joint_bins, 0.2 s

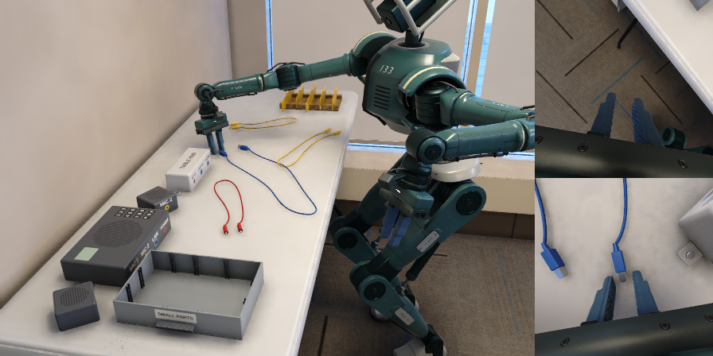R joints 74 22 -66 36 -103 94 -115, 604 -258 754, -13 16 -98, 81 59 -1, 25. L joints 80 119 -78 115 -88 73 11, 278 567 882, 31 8 -95, 26 -97 0, 24. Torso joints 270. Base. Camera 648 1466 1525, -11 -88 -46, -99 15 -4

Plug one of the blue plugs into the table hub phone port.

129 128 128 128 128 129 128 59 128 128 128 128 128 128 128 55 128 128 128 128
